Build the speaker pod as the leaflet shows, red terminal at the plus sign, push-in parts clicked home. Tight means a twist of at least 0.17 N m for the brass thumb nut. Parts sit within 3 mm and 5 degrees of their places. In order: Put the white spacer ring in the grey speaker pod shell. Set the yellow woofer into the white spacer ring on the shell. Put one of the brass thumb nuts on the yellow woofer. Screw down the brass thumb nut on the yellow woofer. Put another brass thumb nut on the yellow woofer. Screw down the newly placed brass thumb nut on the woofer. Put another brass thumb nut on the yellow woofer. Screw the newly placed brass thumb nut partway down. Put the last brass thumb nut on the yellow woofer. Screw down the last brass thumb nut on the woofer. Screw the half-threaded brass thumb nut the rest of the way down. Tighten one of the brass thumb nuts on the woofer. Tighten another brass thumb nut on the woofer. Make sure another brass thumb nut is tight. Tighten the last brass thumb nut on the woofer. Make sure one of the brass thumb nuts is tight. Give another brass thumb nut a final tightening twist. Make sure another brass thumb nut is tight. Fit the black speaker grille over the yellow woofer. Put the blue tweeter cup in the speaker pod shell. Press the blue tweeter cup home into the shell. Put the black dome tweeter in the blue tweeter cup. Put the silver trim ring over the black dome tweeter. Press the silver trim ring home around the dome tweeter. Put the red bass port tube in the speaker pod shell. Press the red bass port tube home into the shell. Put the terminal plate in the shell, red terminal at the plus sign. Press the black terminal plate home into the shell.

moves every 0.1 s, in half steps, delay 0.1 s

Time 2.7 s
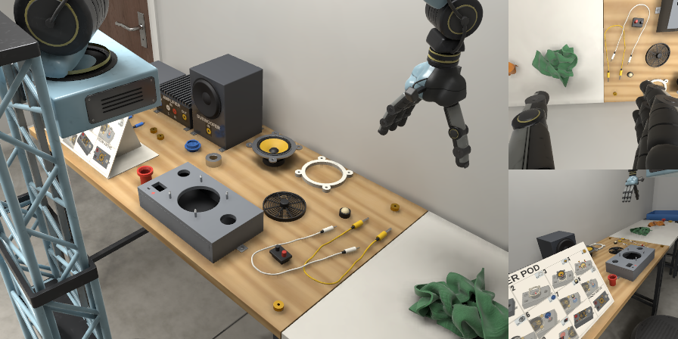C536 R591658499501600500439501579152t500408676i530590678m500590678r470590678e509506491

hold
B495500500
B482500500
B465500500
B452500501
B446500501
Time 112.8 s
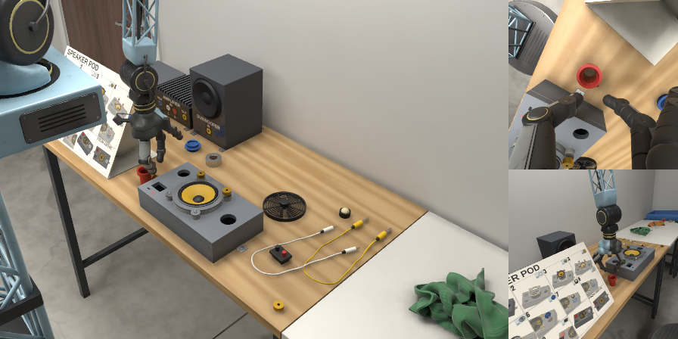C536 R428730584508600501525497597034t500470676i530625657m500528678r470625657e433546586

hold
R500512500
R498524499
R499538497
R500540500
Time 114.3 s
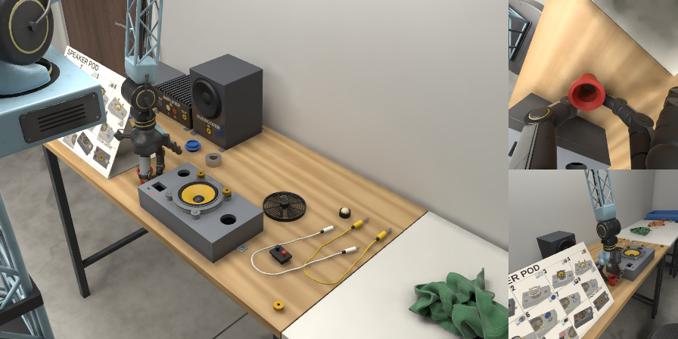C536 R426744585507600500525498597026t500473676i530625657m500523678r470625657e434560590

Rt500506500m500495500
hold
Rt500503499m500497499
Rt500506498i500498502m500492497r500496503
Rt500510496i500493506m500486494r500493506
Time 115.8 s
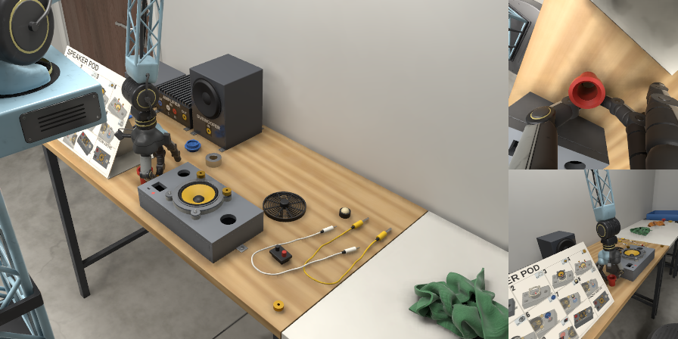C536 R427743585507600501525498597019t500476675i530603673m500519678r470600673e436559589

R519476503
R519472503
R517458502
R513442502
R513430502
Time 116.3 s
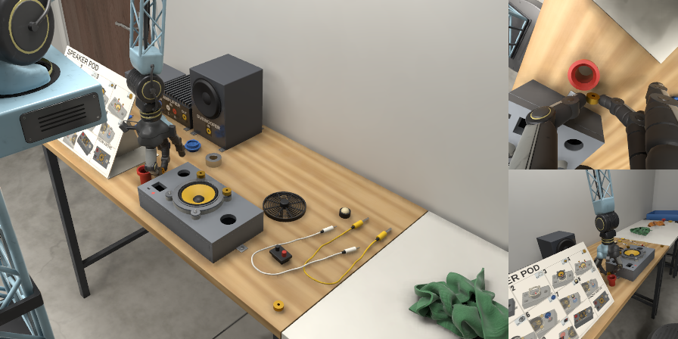C536 R431734586507600501525497597019t500476675i530603674m500519678r470595676e436549587

R519426503501500503500
R532440498503500508500
R550462494504500513500
R561480490504500518500
R566486493505500521500
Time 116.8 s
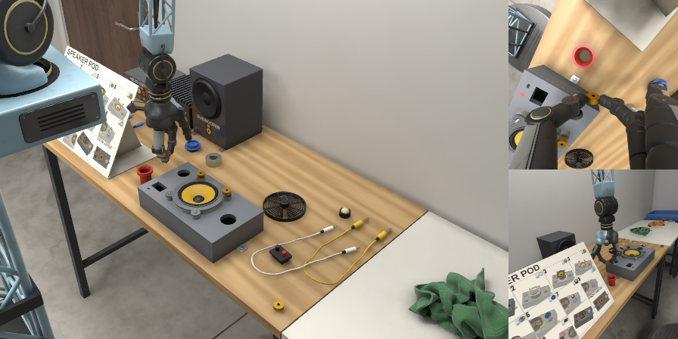C536 R440722585500600503525497597019t500476675i530603674m500519678r470595676e448537576

R566486493505500521500
R567488491505500521500
R571492493506500523500
R577498494508500529500e606522408
R588502495511500532500e606534405
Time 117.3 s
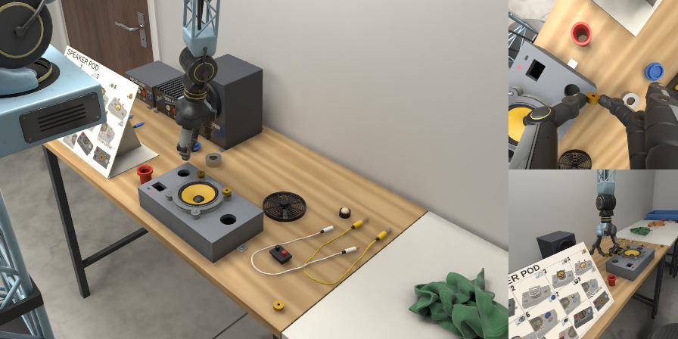C536 R456720584481598508525497597019t500476675i530603674m500519678r470595676e473538556

R595510498512500535500e603552406
R598518500511502537500e596568411
R600526501513502538500e588588419
R597530504513502538500
R583540504511502532500
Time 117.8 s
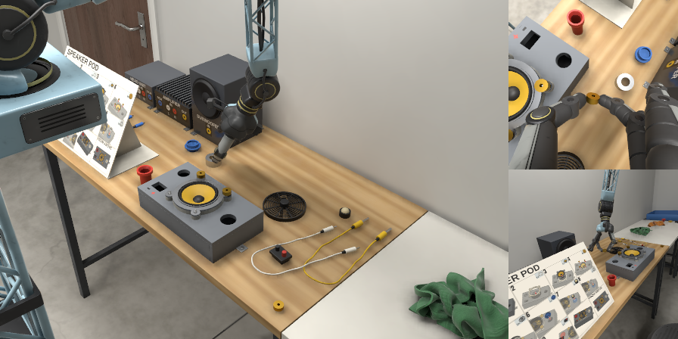C536 R479724584452586516526496596019t500476675i530603674m500519678r470595676e495555537

R564552503507502526500
R537562503505502516500
R515564501
R502556501
R500542500501500498500
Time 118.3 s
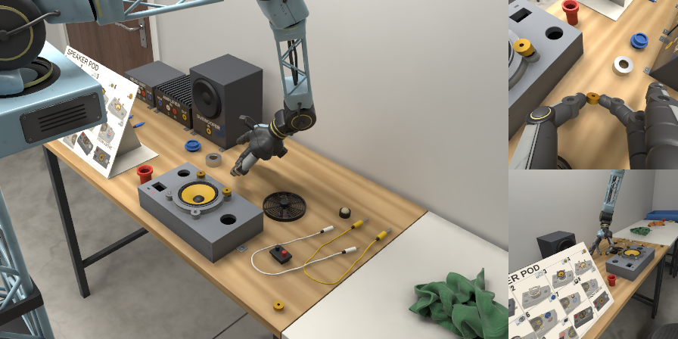C536 R488738584441578520527497596019t500476675i530603674m500519678r470595676e501577532

R499524502
R500508500
hold
hold
R500502500
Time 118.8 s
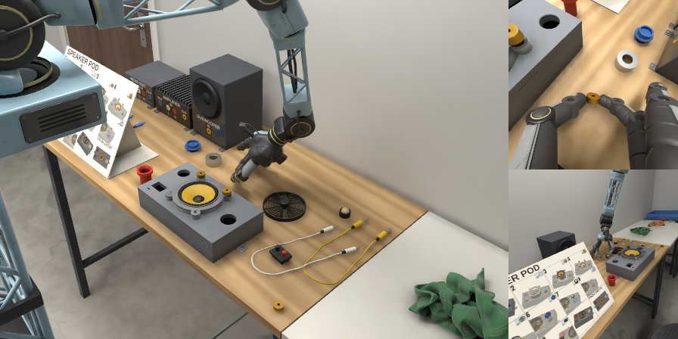C536 R488741584442579520527496596019t500476675i530603674m500519678r470595676e501580532

R500506500504502502500
R501512498504504504500
R502516496506504505500
R501520498508504506500
R500518500508506506500
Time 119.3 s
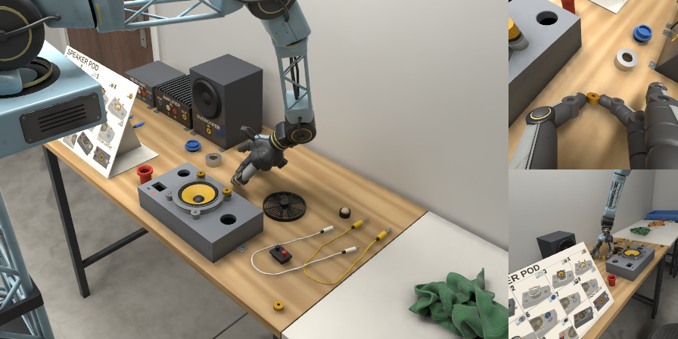C536 R488744584440576524530493595019t500476675i530603674m500519678r470595676e503585528

R499518497506506505500t500507498i500504498m500489496
R501514498t500502500i500502499m500496499
R503512499499502502500t500499500i500499500m500501500
R502512501i500498501
Rt500498500
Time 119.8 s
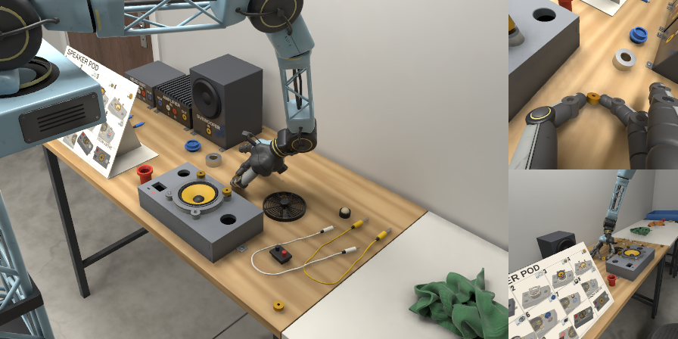C536 R488745584439573529532490594022t500476675i530602674m500521678r470597675e505589523

Rm500500499
R500510500t500495500i500503498m500503499r500502499
R500500500t500490501i500509494m500508500r500509496
R500490500495500497500t500489501i500514490m500509500r500522487
R499484502491498487500t500488501i500514490m500505500r500521486
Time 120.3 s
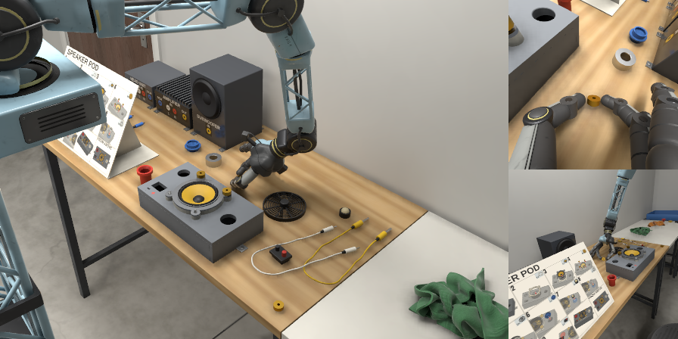C536 R488745584439574529533490594035t500470675i530610668m500528678r470607671e505587524

R496482503488498474500t500495501i500513490r500512491
R495486502487498469500t500501500i500509493r500505495
R494490499486498466500t500504500r500505496
R496492500486498466500t500504500i500502498r500504496
R495492502484498465500i500502498r500504497
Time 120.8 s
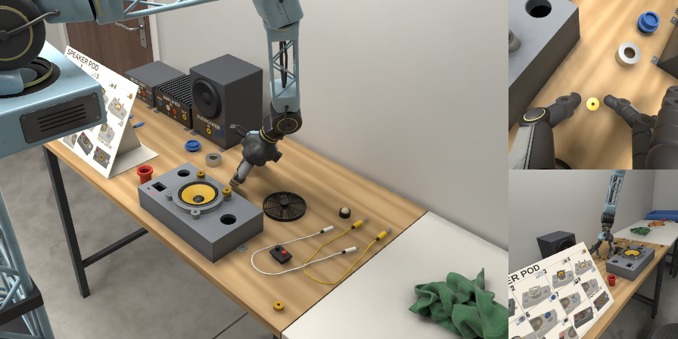C536 R488742584459589520529492595039t500467676i530623659m500529678r470619662e499570535

R495494502484496465500r500506495
R493494501484496465500i500504497
R493496501484498465500
R495496502484498465500i500502498
R495496502485498468500
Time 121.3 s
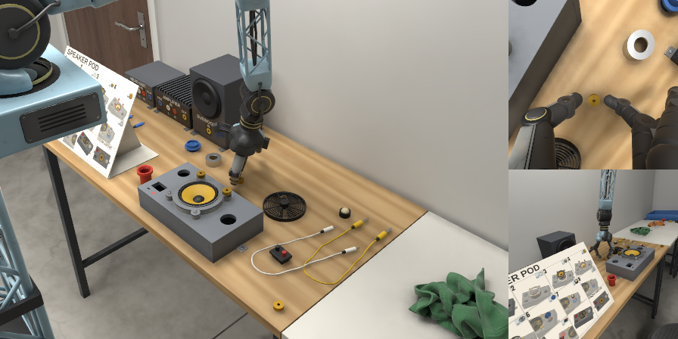C536 R487740584487599507526497597037t500469676i530625657m500529678r470624658e482559556

R496496503487498471500
R496498500491498482500
R498500499
R501500498
hold
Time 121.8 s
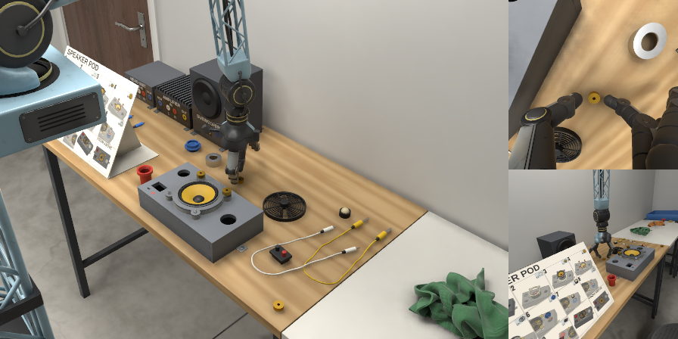C536 R487740584500600501525499597037t500469676i530625657m500529678r470624658e469557568

hold
R506508501500508500500
R513518502500516500500
R513526502500516500500
R505526503t500501500m500499500
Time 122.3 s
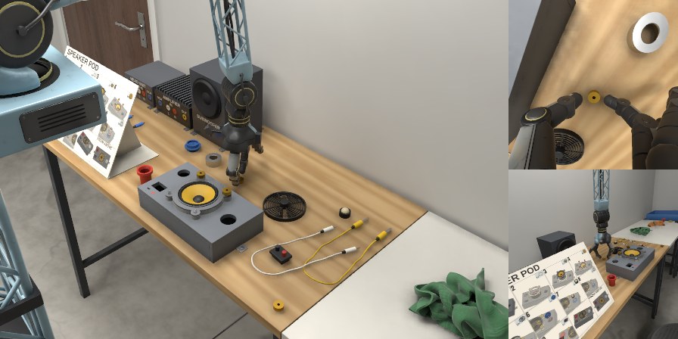C536 R489743585500600501532499595037t500469676i530625657m500529678r470624658e469560569

R500516500t500505500m500496500
R500508500t500508500m500492500
Rt500510500m500490500
Rt500502500i500499501m500497500
Rt500507498i500495504m500491497r500498501
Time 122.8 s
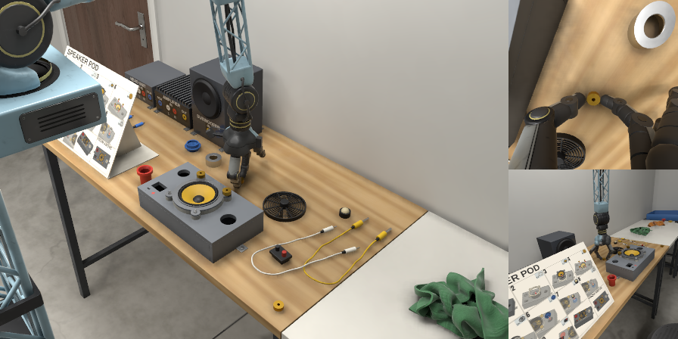C536 R489744584500600501533499594023t500475676i530625657m500521678r470624658e469562569

Rt500512496i500493506m500484494r500494505
Rt500514495i500493506m500481492r500492507
Ri500492506m500483494r500493505
Rt500513496i500492506r500494504
Ri500492506r500495503
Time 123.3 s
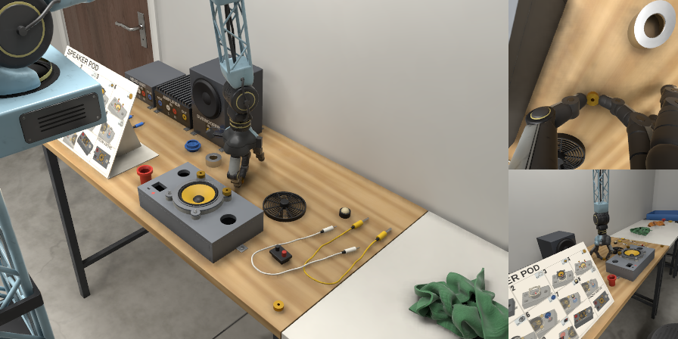C536 R489745585500600501533499595019t500477675i530614666m500519677r470612667e469562569

Ri500492505r500492505
R499494502i500492505m500483493r500492505
R499480502t500512496i500493504r500492504
R492454494i500493504m500482493r500495503
R480428481500496500500i500494503r500496502
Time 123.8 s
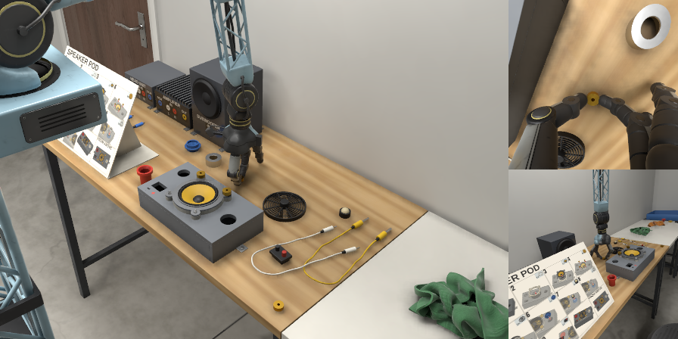C536 R489741584500600501533499595018t500478675i530603673m500519677r470601673e469558569

R464412469500494500500i500495502r500495502
R450414457500490500500i500496502r500497501
R442422446500490500500i500496502r500497501
R434432440499488502500r500497501
R428440437499486502500
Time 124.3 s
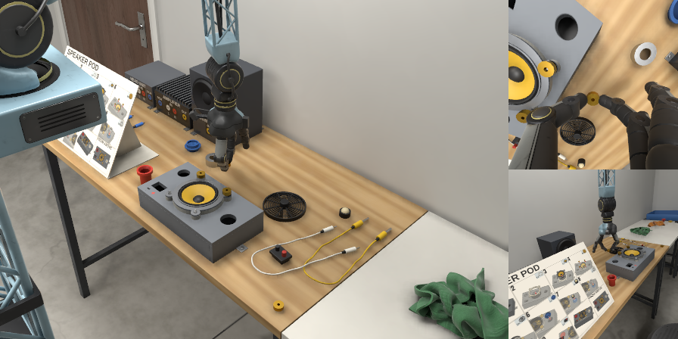C536 R477721574501600502525498597018t500477675i530596676m500519677r470596676e467536561

R423446435497486501500
R422454432498486499500
R419462430499484502500e504464470
R418474428499484502500e512480472
R420486427499484502500e518496478
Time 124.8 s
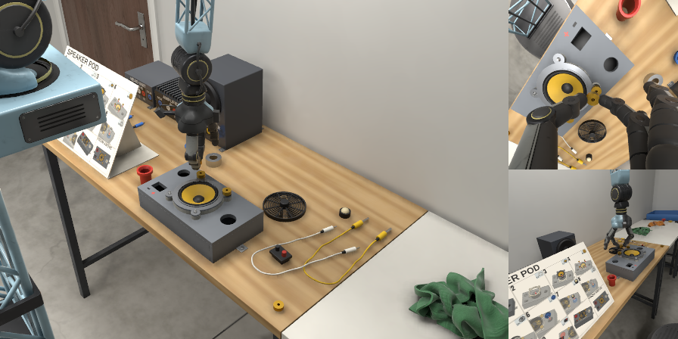C536 R457710557501600502512498599018t500477675i530596676m500519677r470594676e468525554

R422506432500486500500e524522492
R431530441500488500500e532552503
R452544458499490502500e530564511
R473544478e522560513
R491530491e517540506
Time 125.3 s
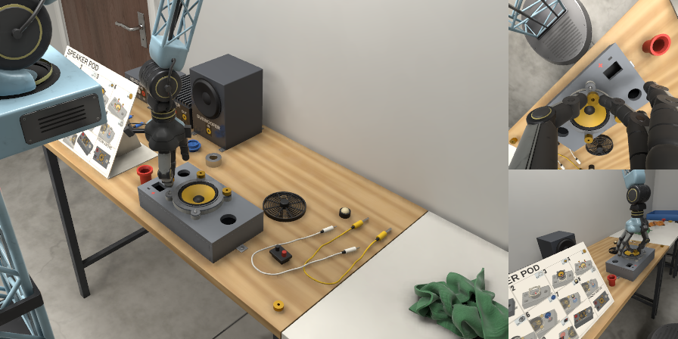C536 R443716544500600501502499600018t500477675i530595676m500519677r470594676e474536554

R497516496
hold
hold
hold
R502506501
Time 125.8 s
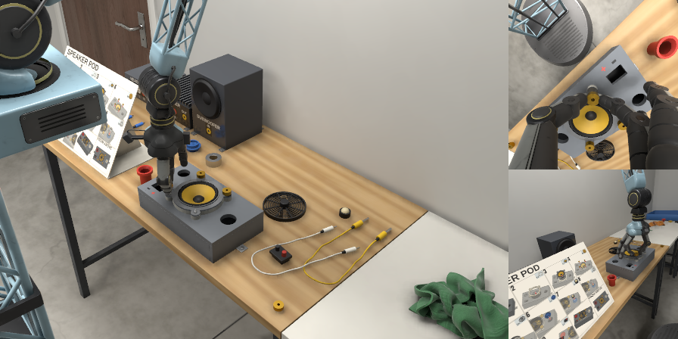C536 R442718544500600501503499600018t500477675i530595676m500519677r470594676e475538554

R505510498
R505514498
R503512499
R500512500
R500510500
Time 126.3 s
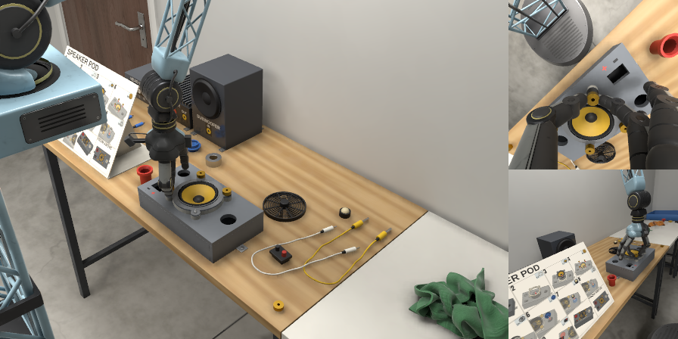C536 R443721543500600501503499600018t500477675i530595676m500519677r470594676e477541555

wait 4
R502500501t500506498m500491497
R502502501t500501500m500499500
Rt500499500m500501500
R500500500
R500498500t500499500m500501500
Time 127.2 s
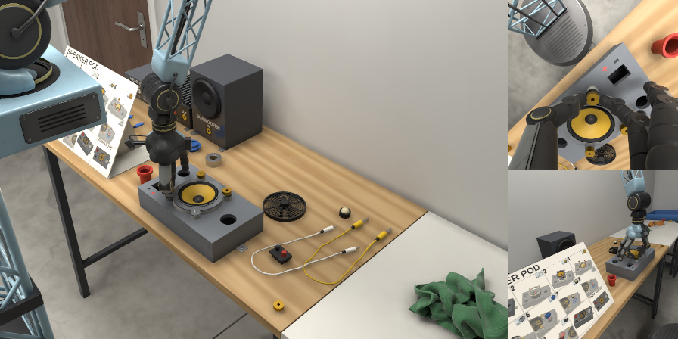C536 R443722543500600501503499600022t500476675i530595676m500521678r470594676e477543555

R497496501498500499500m500501500
R497496501t500498500m500502500
hold
Rt500498499
hold
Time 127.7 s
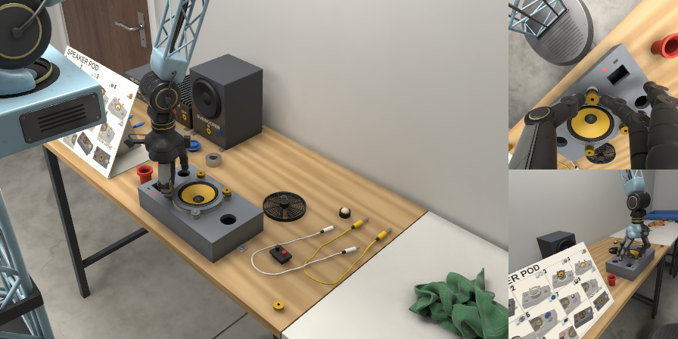C536 R443722544500600500503500600026t500474675i530595676m500523678r470594676e475542556

Rt500499500i500512494m500502500r500513494
R487500498i500517491r500517491
R467504495i500521487r500517490
R454504484i500516488r500515489
R459502470i500511491m500501500r500514489
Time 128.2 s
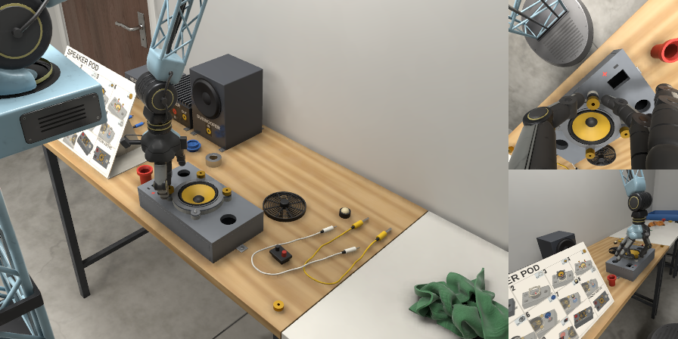C536 R438722542500600500503500600029t500472675i530616664m500525678r470613666e475544558

R492498471i500509492r500511492
R538498487i500509492
R568496498i500505496r500503498
R576492496i500505496
R565490508i500502498m500491499
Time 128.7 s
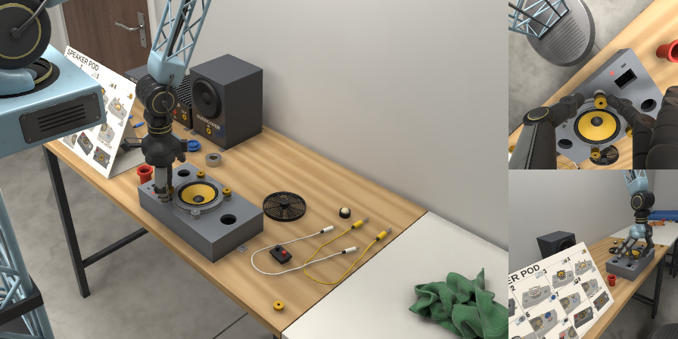C536 R445721539500600500502499600038t500472675i530624658m500534679r470625657e479542553

R536494545m500489498
R495500563i500501499m500496499e461488537
R458506539i500503497m500499500
R437510506m500501500
R420508503
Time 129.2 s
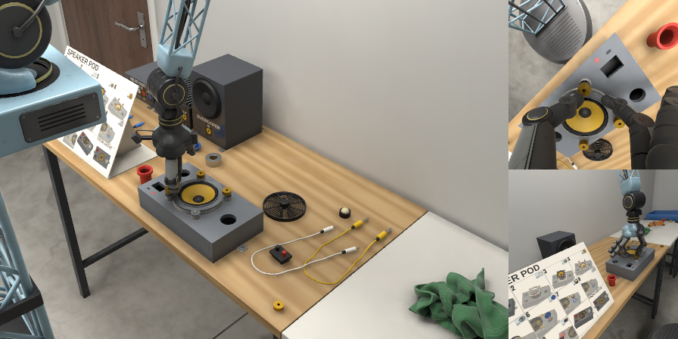C536 R444721546500600500502500600033t500468676i530623659m500524678r470625657e473540558

R427510495m500501500
R458506459500500500500t500506499
R507500436t500502500
R550494458
R571492489
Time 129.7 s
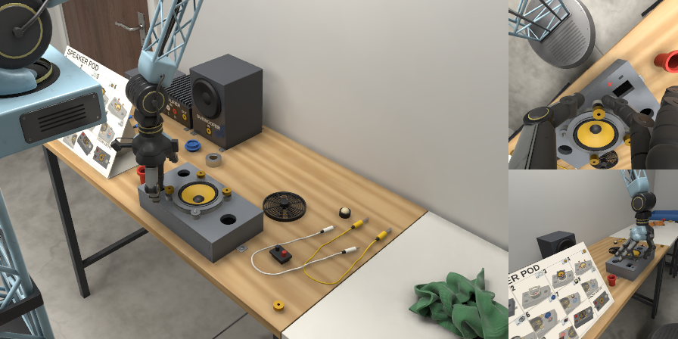C536 R438722538500600500502500600031t500473676i530622659m500527678r470624657e476545557

R576492500
R567492509m500490498
R537494541m500490498
R496500561m500496499e462490535
R456508543m500499500
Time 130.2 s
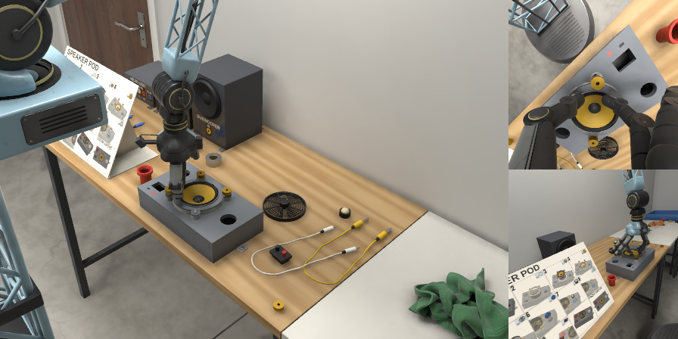C536 R449721546500600500503500600029t500472676i530622659m500524678r470624657e475539555

R435510510m500501500
R420506500
R428508493t500506499
R456506458t500506499
R506502438t500502499
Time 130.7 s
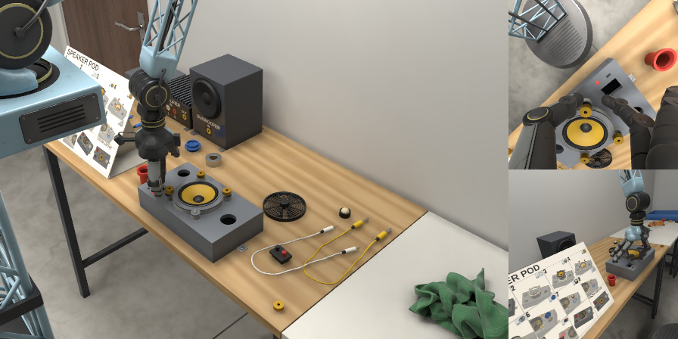C536 R434723544501600499502501600030t500472676i530622659m500525678r470624657e471545562

R550496458
R572492489
R576492500m500499500
R567492509m500490498
R537494541m500490498
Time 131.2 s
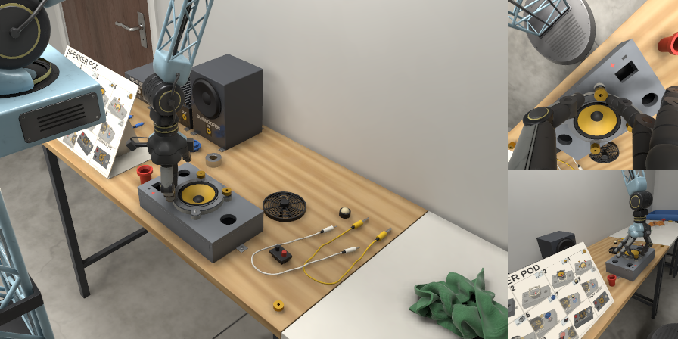C536 R448721539500600500502500600032t500473675i530622659m500528678r470624657e478541552

R496498561m500496499e461488537
R457506541m500499500e470508538
R435510510t500500501m500501501
R421508501
R428510493m500501500
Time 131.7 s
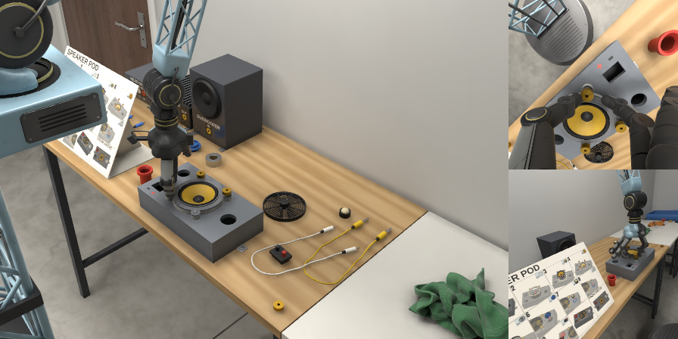C536 R440722546500600500502500600034t500468677i530622659m500525678r470624657e471542561

R456506458t500506499
R506502438t500502500
R550496458t500501500
R572494489
R574492499
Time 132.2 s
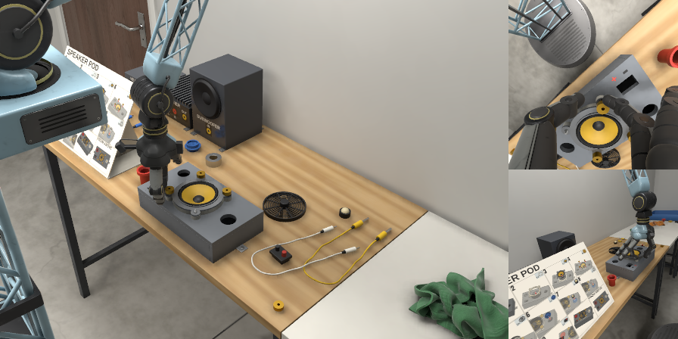C536 R441722539500600500502500600039t500473676i530622659m500535680r470624657e477544556

R564492510m500490498
R537494541m500490498
R498500562m500496499
R457506541m500499500e468508538
R433508509m500501501
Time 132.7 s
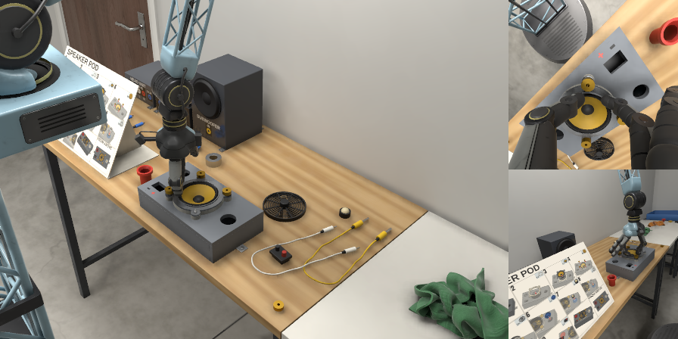C536 R447722548501600500503500600030t500471677i530622659m500524678r470624657e473540558

R420506500t500501499
R428508493t500506498m500501500
R456506458t500506498
R506502438t500502500
R552496459
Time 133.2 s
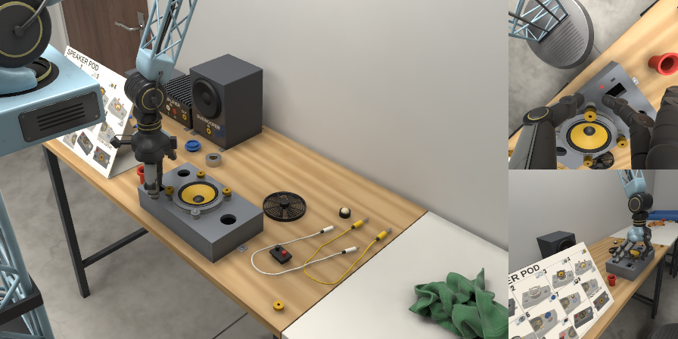C536 R435723540501600500502500600030t500473676i530622659m500525678r470624657e473546560

R573492488
R575492497
R564492510m500490498
R537494543m500489498
R497498563m500496499
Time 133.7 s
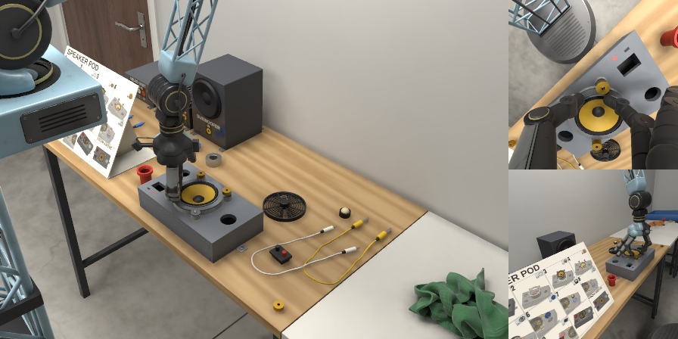C536 R450721542500600500503500600030t500472676i530622659m500526678r470624657e477540554

R457506541m500499500e468508538
R436510508m500501500
R420508500
R431510503
R467506486t500506498
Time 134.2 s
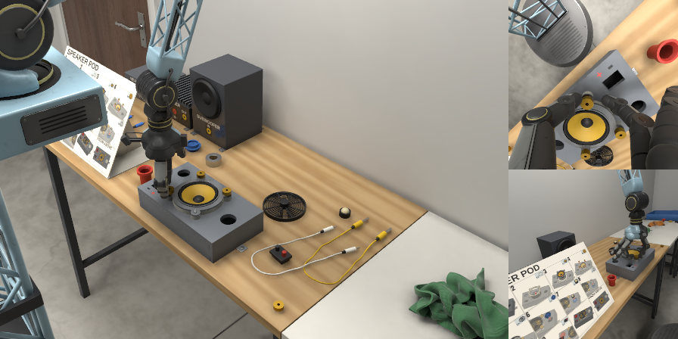C536 R436723547500600500502500600031t500470677i530622659m500525678r470624657e469543563

R515500465t500502499
R551492470
R549490491
R525494504
hold
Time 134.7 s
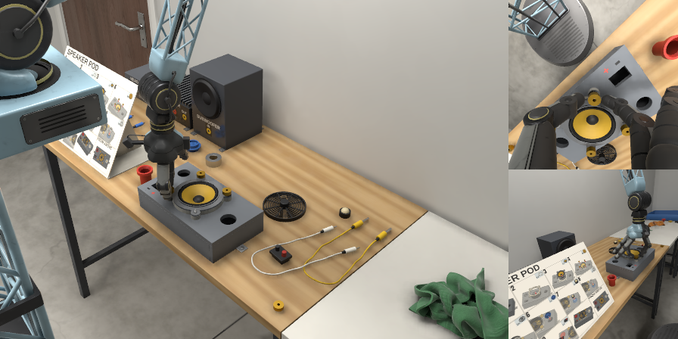C536 R443722543500600500502500600029t500473676i530622659m500525678r470624657e474542557

hold
hold
hold
R499484502
R502468496t500498500m500502500
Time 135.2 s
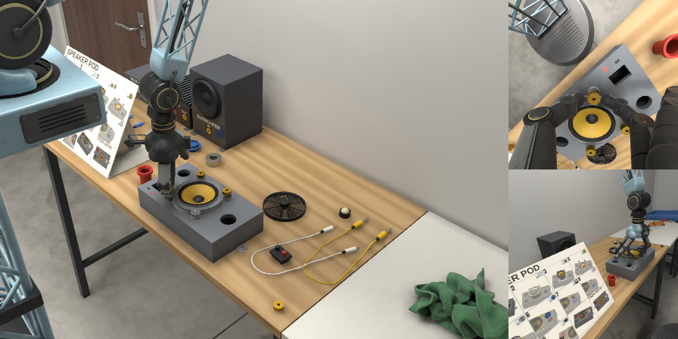C536 R443721543500600500503500600029t500473676i530622659m500525678r470624657e474541557

R516454481500504500500t500496500m500504500
R530456462500510500500
R555466440500516500500
R568478422500520500500e568476395
R577492413500524500500e577490382
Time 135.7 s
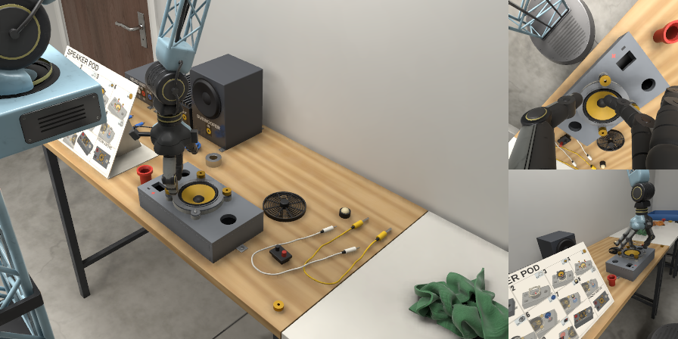C536 R452712532500600500512500599037t500469676i530622659m500529678r470624657e481530542

R578500411500524500500e572496382
R576508411500524500500e564502386
R575510412500524500500
R577514413500524500500
R577516413500524500500
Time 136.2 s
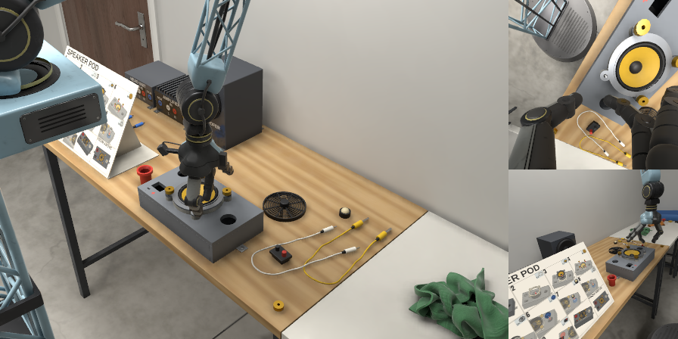C536 R471713510500600500532500595037t500469676i530622659m500529678r470624657e496531513

R575522412500524500500
R573524411500524500500
R574526414501522498500
R576528415501522498500
R573532416500522500500
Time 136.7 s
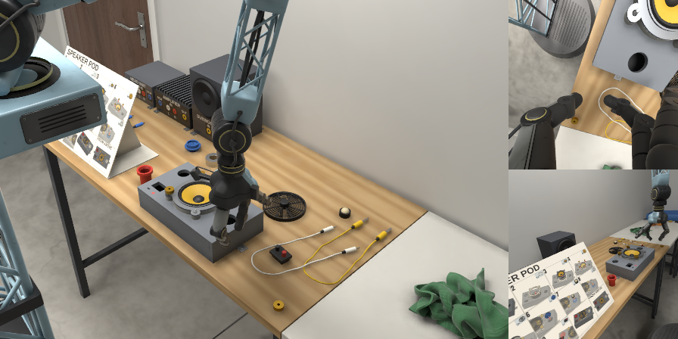C536 R490719489500600501551499586037t500469676i530622659m500529678r470624657e504535486

R573536416500522500500
R571540417498522499500
R570544419499522497500
R564552427501520498500
R559558436501518498500
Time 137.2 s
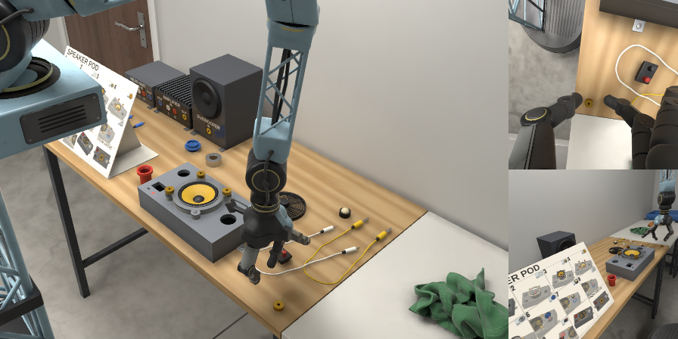C536 R508730468500600501566499575037t500469676i530622659m500529678r470624657e508545466

R540554455500512500500
R521542477498506499500
R505522494
hold
R500500500501500498500
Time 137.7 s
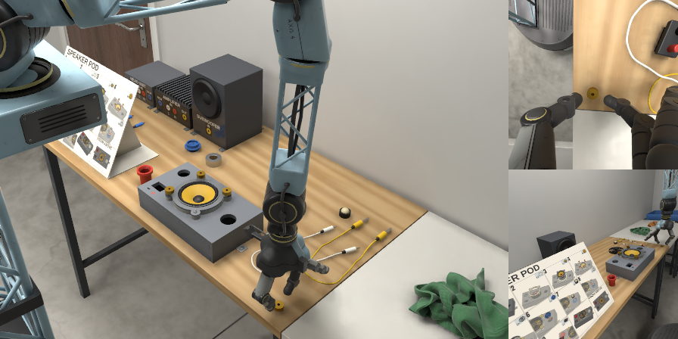C536 R513739462500600500570500571037t500469676i530622659m500529678r470624657e510553460

hold
hold
hold
R499502502500512500500
R499506502500522500500
